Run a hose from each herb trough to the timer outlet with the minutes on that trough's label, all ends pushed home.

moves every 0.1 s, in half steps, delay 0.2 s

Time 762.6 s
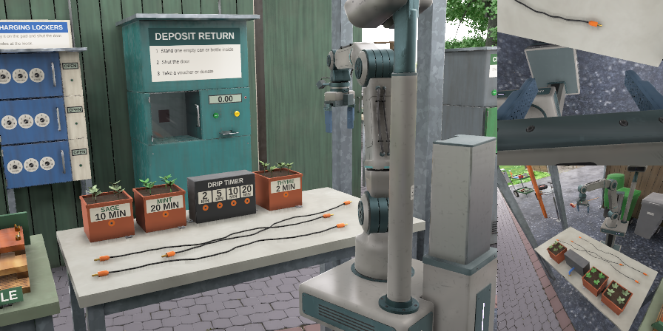C512 R577560677501600501573499569110e586507590

hold
B505500500
B518500500
B534500500
B547500500
B553500500
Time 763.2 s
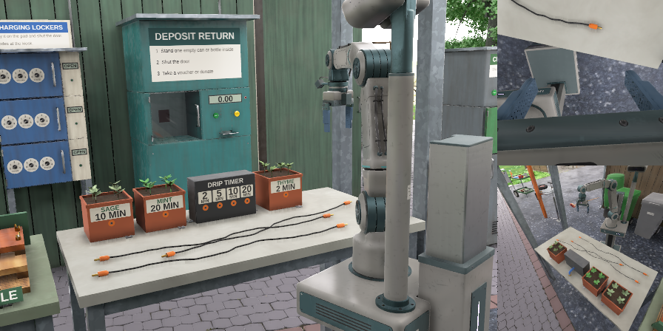C512 R573559681501600501573499569110e581507594

B551500500
B542500500
B527500501
hold
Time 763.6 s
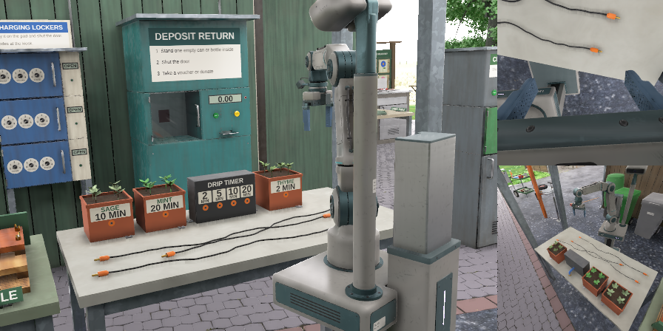C512 R558560697501600500573499569110e567507610

hold
hold
hold
hold
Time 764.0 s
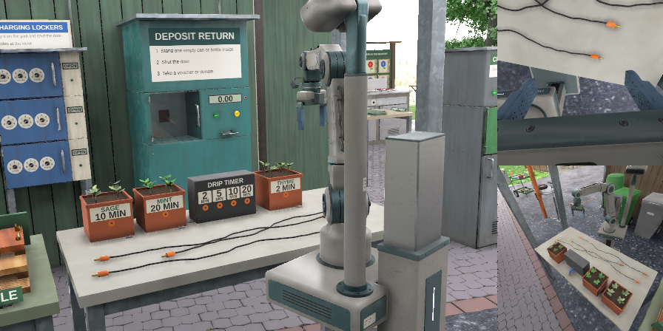C512 R557559698501600501573499569110e565507611

hold
hold
R500506500
R500518500e500518500
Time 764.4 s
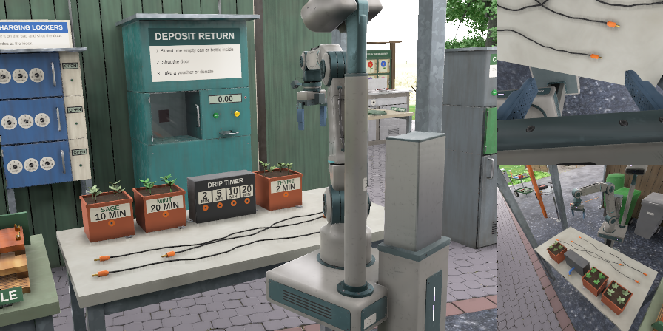C512 R556560698501600501573499569110e565507611

R500532500e500536500
R500544500e500546500
R500554500e500544500
R500554500e500544500
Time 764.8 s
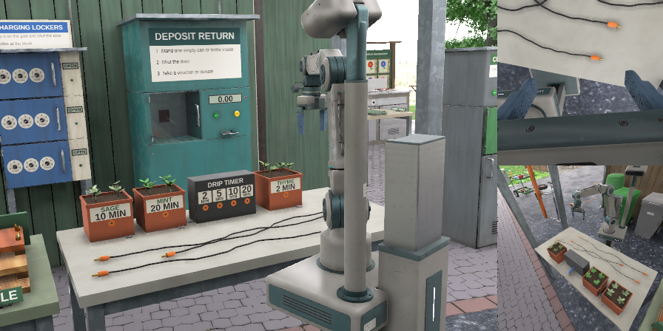C512 R556566699501600501573499569110e565513611

R500546500e500544500
R500542500e500544500
R500540500e500544500
R500542500e500544500
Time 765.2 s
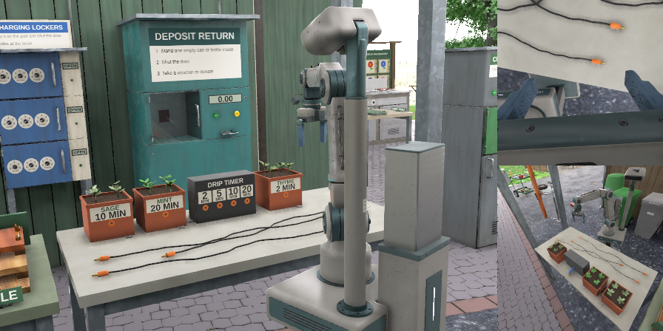C512 R556575699501600500573499569110e565520611

R500544500e500544500
R500542500e500544500
R500532500e500544500
R500516500e500530500
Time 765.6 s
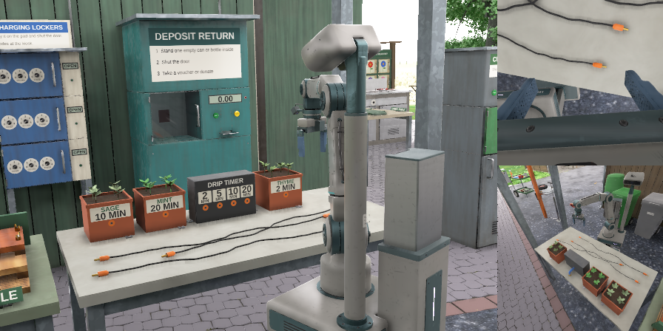C512 R556586699501600501573499569110e565532611

hold
hold
hold
hold
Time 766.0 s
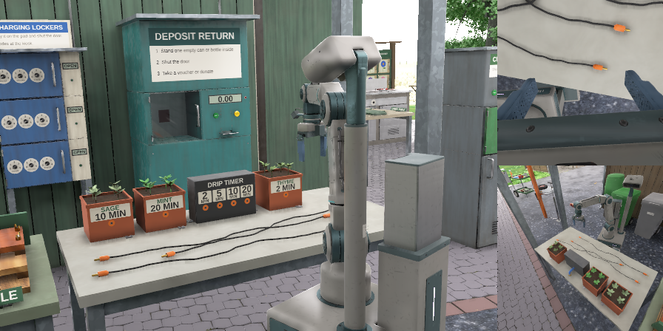C512 R556587699501600501573499569110e565535611

R509512514500502500500
R519524531502506501495
R528536546505516504500
R534540552508528506492
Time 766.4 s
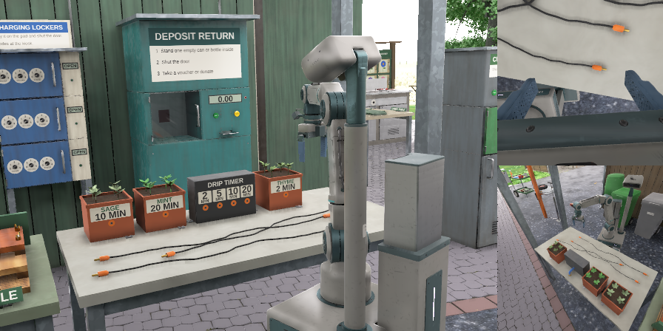C512 R558590702501600501574499567105e566536614

R533538549510534507500
R530536547511536508493
R528534543512536507500
R528532543514536505492
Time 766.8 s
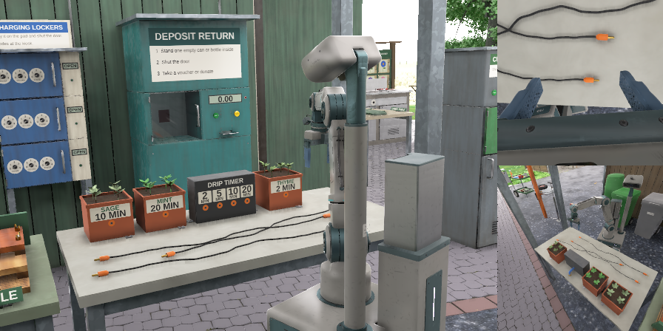C512 R565598712496600508587499549090e567538620

R527534545512536504500
R528532543512536504493
R528532543513536502500
R528532543514536501492
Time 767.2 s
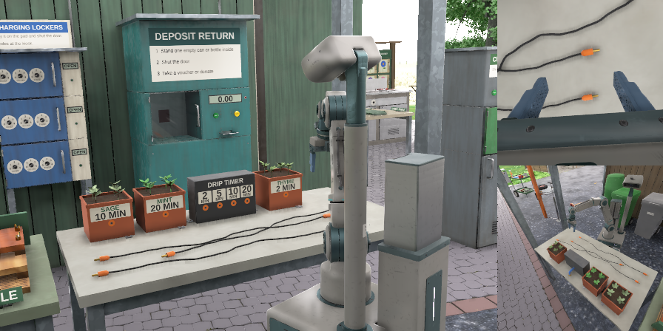C512 R570604720496599516596500528075e568539623

R526534542514536501500
R526534542514536501492
R526532542514536501500
R528532543514536498493
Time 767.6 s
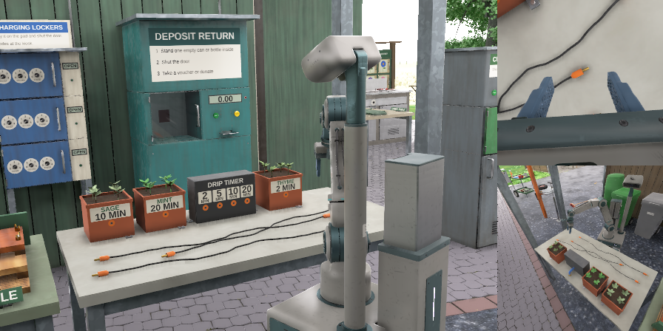C512 R576612730501596528600499499059e568541628

R528532543512536497500
R526534542512536497492
R526532542514536495500
R526532542515536493500
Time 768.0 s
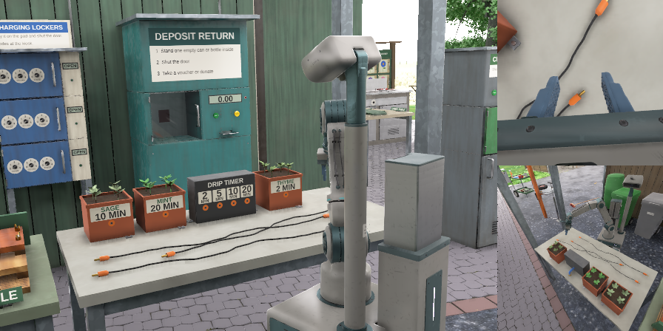C512 R582619739510593535596500472044e567544634

R527532545513536492500
R527532545512536494500
R528532543512536494500
R526532542512536491497
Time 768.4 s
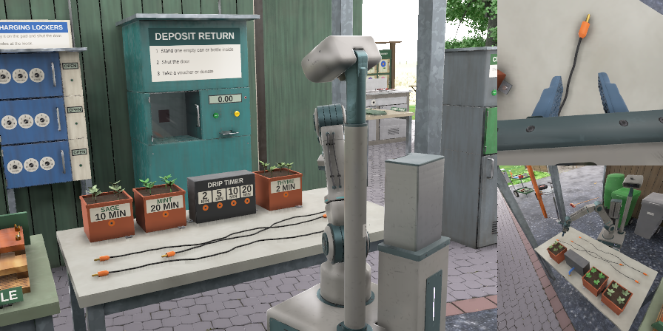C512 R587625747522589539587499451044e563547640

R527534545510534490500
R527536547510534490500
R530538547509528492500
R528538546508520493500
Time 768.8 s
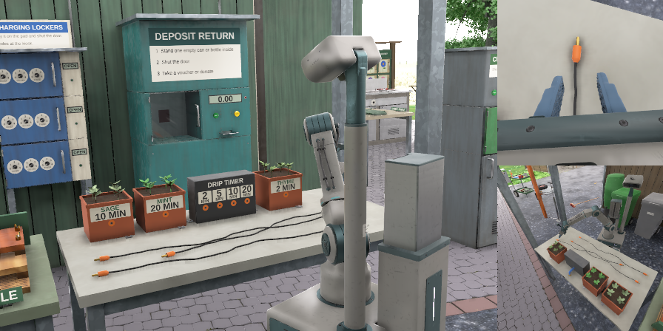C512 R592632757537585538572500430041e557555650

R524530538
R520520527501504498500
R509510514
hold
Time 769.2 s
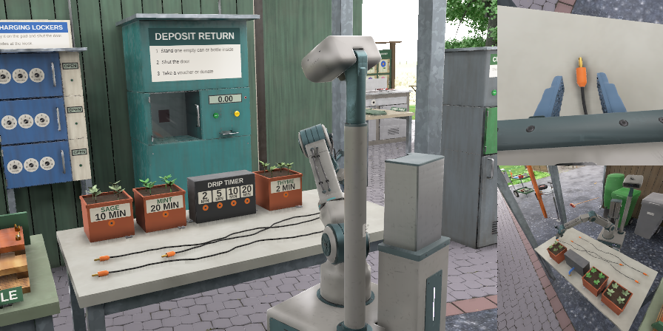C512 R599639766545582535562500422041e554567662

hold
hold
hold
R504516501
R510532503
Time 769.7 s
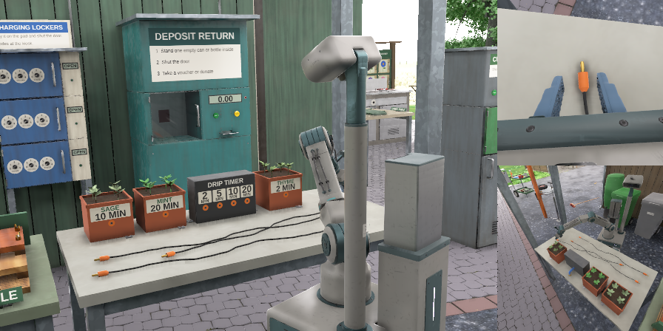C512 R599640767545582536562500422041e555568663

R513542502500502500500
R509538502
R503530500
R500522500
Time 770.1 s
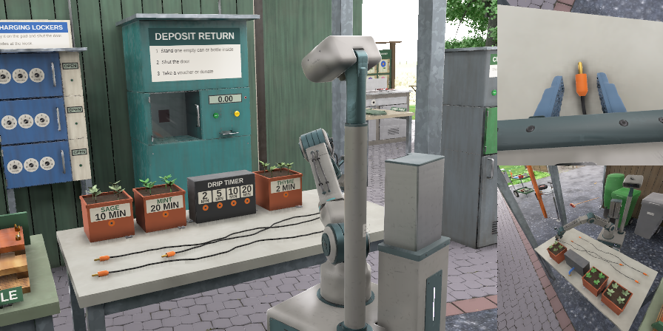C512 R601647767545582535561500421041e555571665

R500510500
R500504500
hold
R500500500500500500460
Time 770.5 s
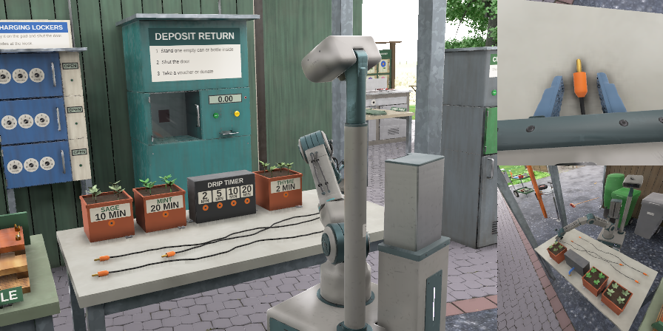C512 R601650767545582535562500421041e555572666

hold
hold
hold
hold
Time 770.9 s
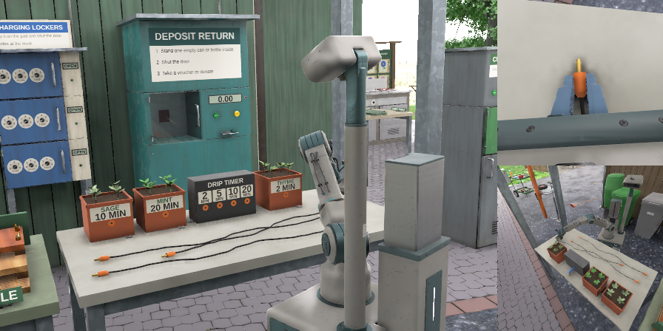C512 R601650767545582535562500421014e555572666

hold
R496480499
R490460497500498500500
R477432491500488500500
R469436482500478500500e512446457
R465444479500470500500e515442449
R462458477500466500500
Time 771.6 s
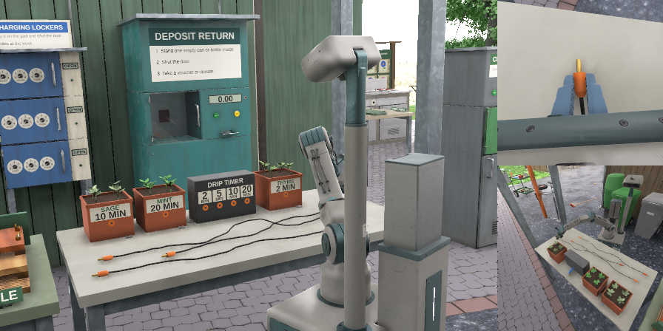C512 R598641766543582538566500425014e554568663

R456472475499464502500
R453482473499464502500
R451490472500464500500
R450496470500464500500
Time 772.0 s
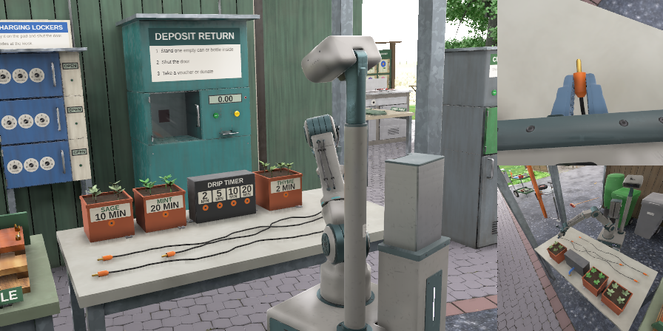C512 R588633760531582549584500446014e558555650

R450500470499462502500
R451502469499462502500
R453504470499464502500
R450504470499464502500
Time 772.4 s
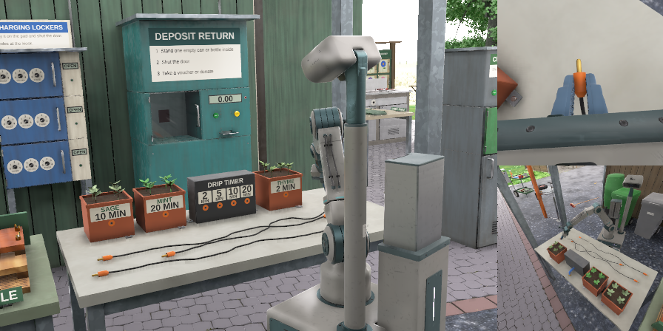C512 R577632754517582555596500471014e562548642

R450504470500464500500
R451502469500464500500
R450502470499462502500
R451502472499462502500
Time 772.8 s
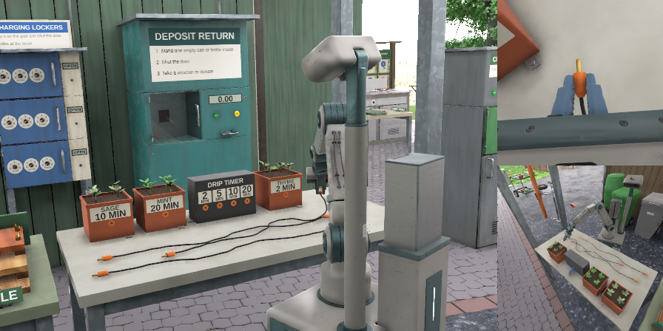C512 R568633748504582558600500494014e566546637

R449504472500464500500
R445506477500464500500
R443510486500464500500
R442514494499464502500
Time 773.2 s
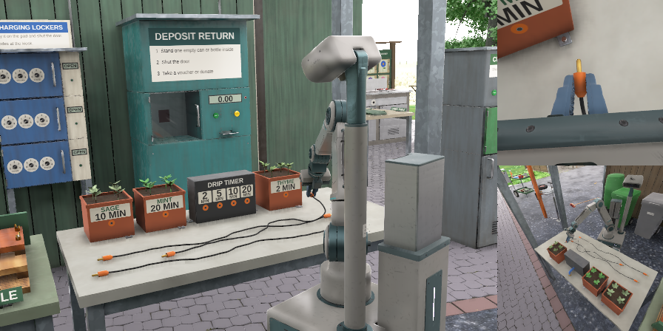C512 R556633742487582556597500523014e574544633

R443520510499472502500
R451522526500482500500
R463522530500490500500
R479514525
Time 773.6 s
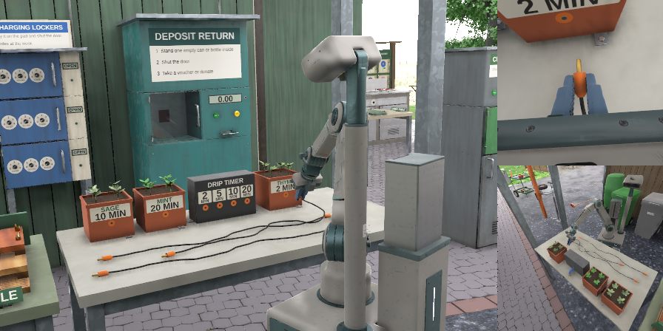C512 R545637744476582552590500543014e577547638

R492506514
hold
hold
hold
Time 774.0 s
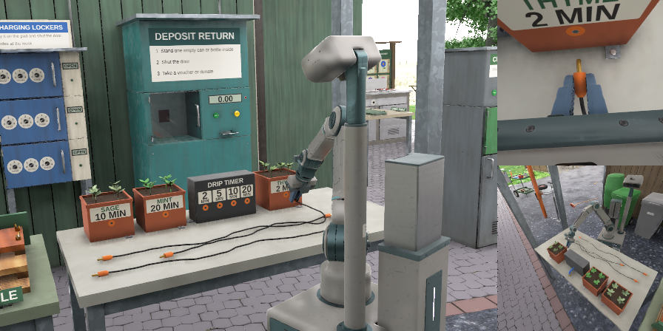C512 R542639747475582551590500544014e577549642

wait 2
R494496511
R488490523
R485488527
R486490522
R489492519
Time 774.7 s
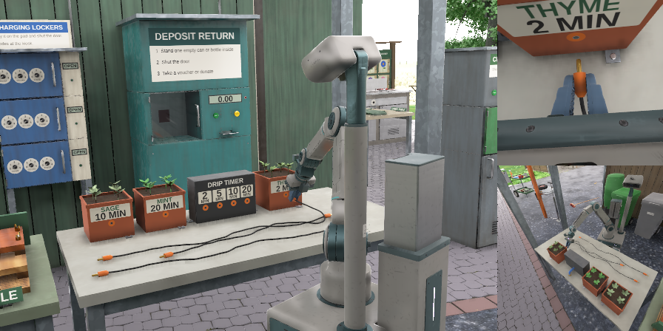C512 R541638749475582552590500544014e576550644

R493498517
R493500512
R496500509
R496500509
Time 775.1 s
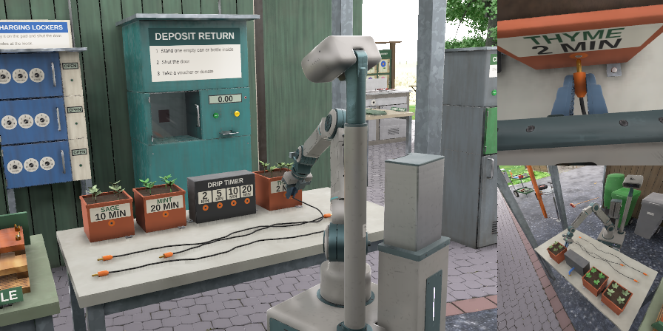C512 R538637754475582551590500544014e574552647

R494500511
hold
hold
R493500512
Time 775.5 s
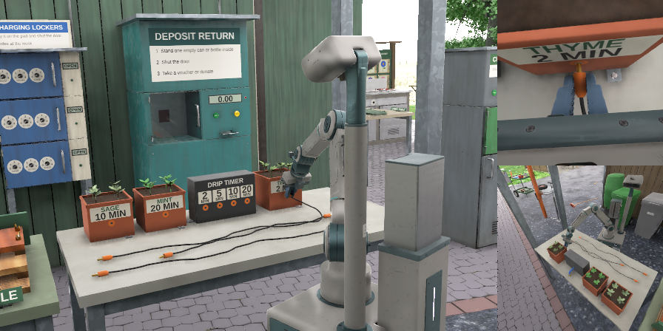C512 R538637755475582551590500544014e573553648

R489500522
R486500529
R486500529
R483500533
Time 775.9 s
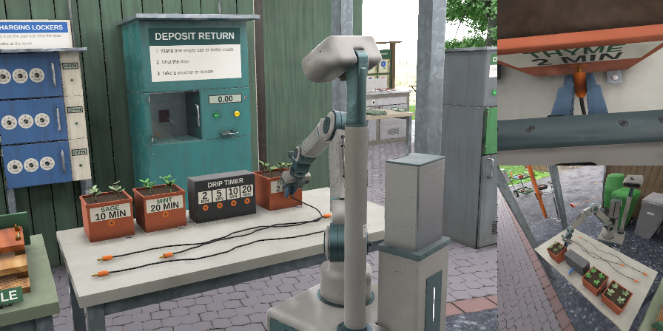C512 R537637757475583550590500544014e572555650

R483500537
R484500533
hold
hold
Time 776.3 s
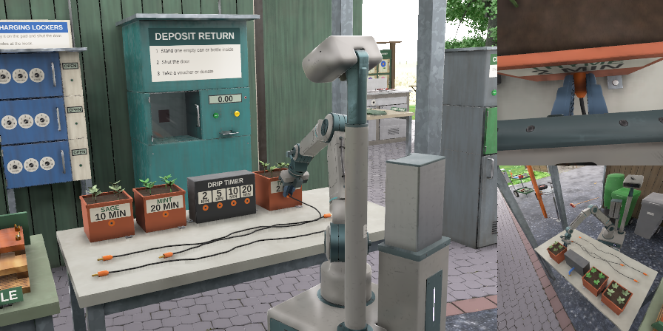C512 R536636758476584548590501544014e571556652

R489500522
R493502512
R498502503
R500502497
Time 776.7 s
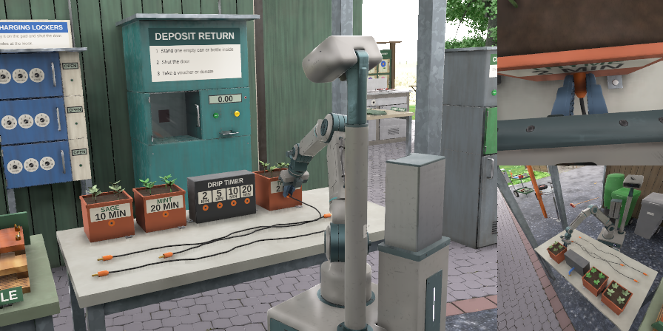C512 R536636758476584549590501544014e571556651

R501502496
hold
hold
R500500500500500500500
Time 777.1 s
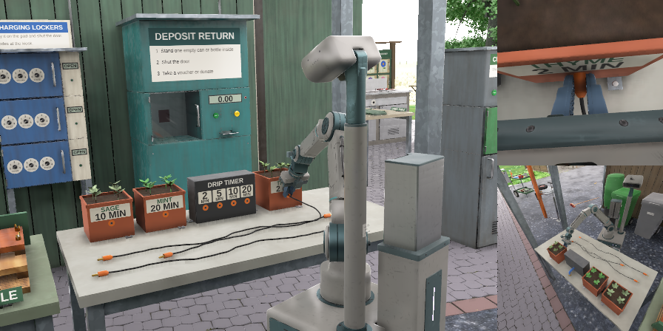C512 R536637758475582552590500544014e572555650

hold
hold
hold
R501500498500500500519
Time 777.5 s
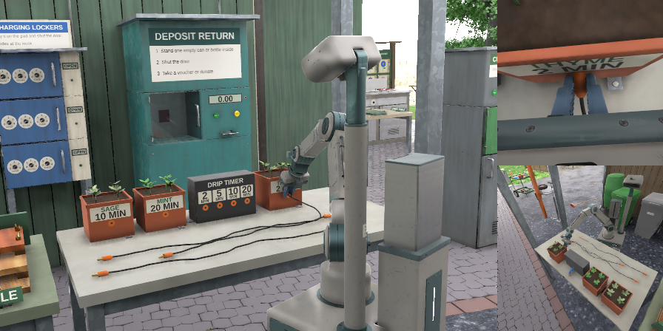C512 R536637758475582552590500544014e572555650

hold
hold
hold
R502496494
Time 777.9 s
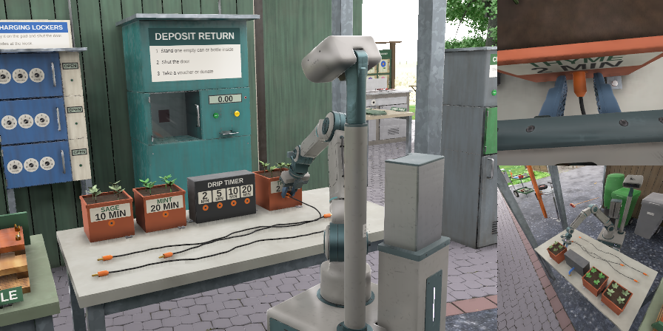C512 R536637758475582552590500544033e572555650

R509486477
R518472456
R521458434500498500500
R512452417498492499500
R490458403497484500500
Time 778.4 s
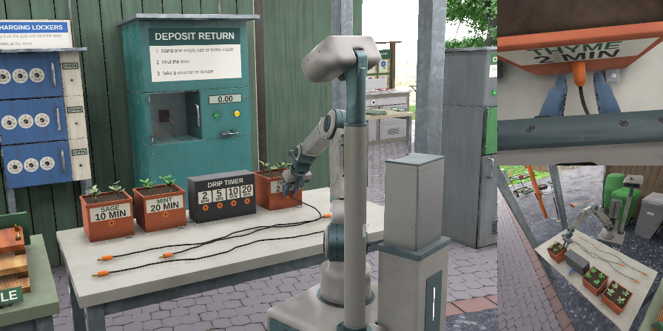C512 R539633752475582552590500544033e574549641

R462470403499476502503
R439486411500468500500
R428496419500462500500
R424502424499460502500
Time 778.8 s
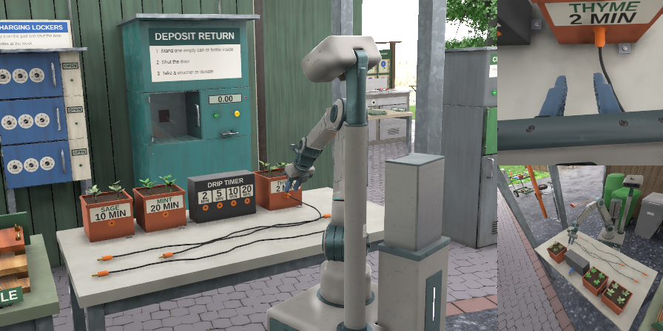C512 R537625735470582549585500553034e576542629

R425502427499460502500
R422504427500462500500
R423504429500462500500
R423504429499460502503
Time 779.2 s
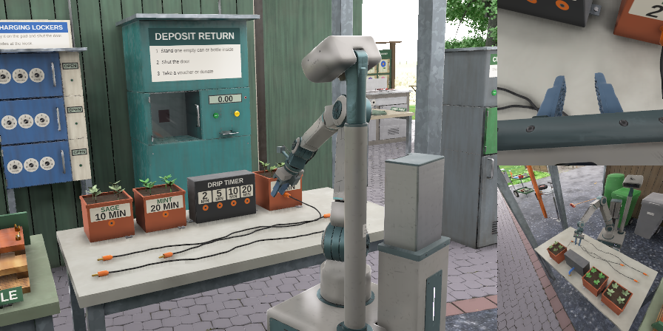C512 R519625716456582537565500576036e576539621

R425504430499460502500
R423504429499462502500e504504508
R423504429500462500500e503504512
R425504427500460500500
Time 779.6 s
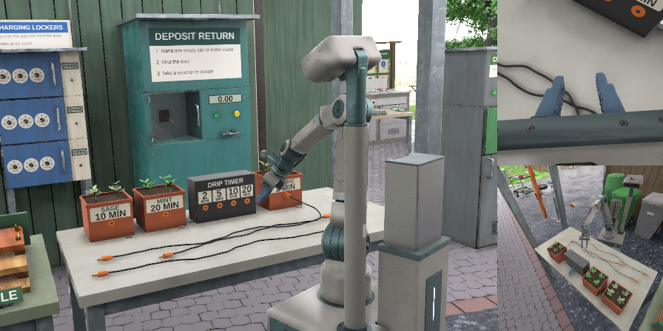C512 R504627701448582524541500591039e576539621

R425506427498460499500
R423504429500460500500
R423504429499462502503
R425504427499462502500
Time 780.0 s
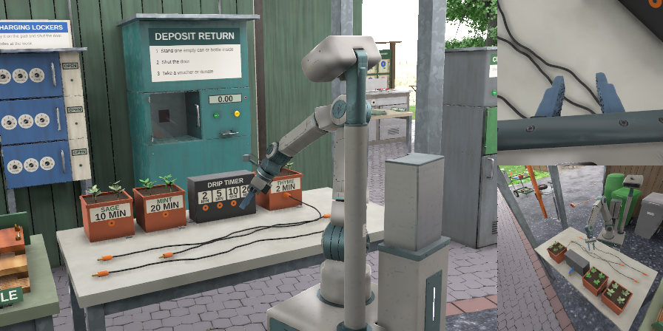C512 R490627688444582510517500599039e575540624

R425504427500460500500
R423504429500460500500
R423506429500462500500
R423506429500462500500
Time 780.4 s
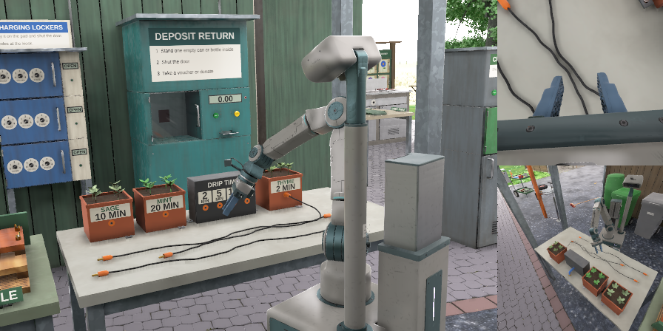C512 R474628672443582494489500599042e572542631

R423506426500462500500
R425506427499462502500
R425512427499462502500
R423520429500468500500
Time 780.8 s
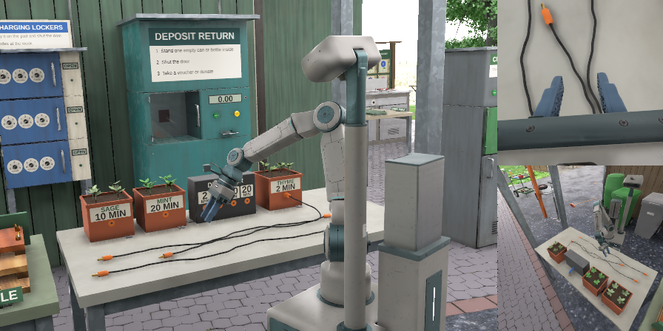C512 R456629655448582477458500591042e560548641

R425528430500474500500
R436532438500484500500
R453532453500492500500
R468526469
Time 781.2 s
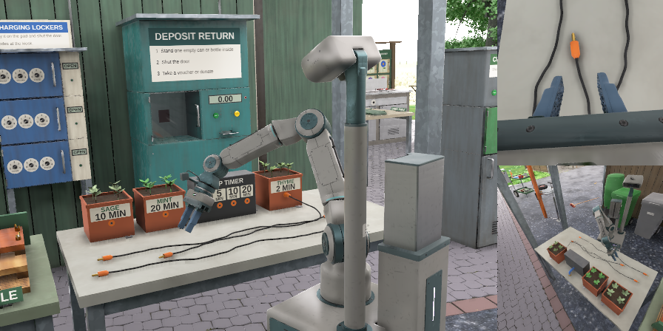C512 R440634640454582465439500580042e546555647

R481516481
R492508494
hold
hold
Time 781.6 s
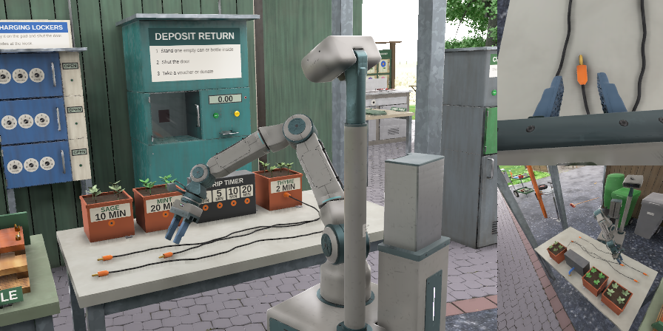C512 R434639635455582464438500578042e541557647

hold
R492514494
R484530488
R482540487
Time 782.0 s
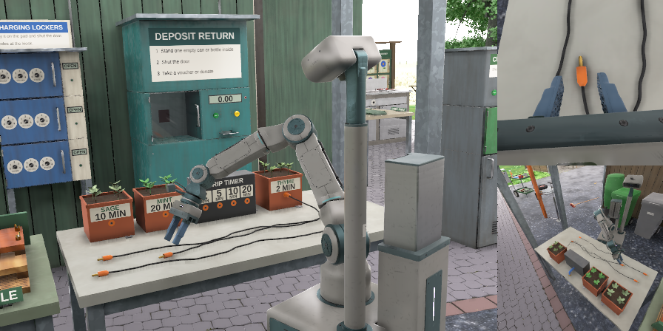C512 R433640634455582465438500579042e540557647

R489540492
R495532496500502500500
R498524499
R500512500
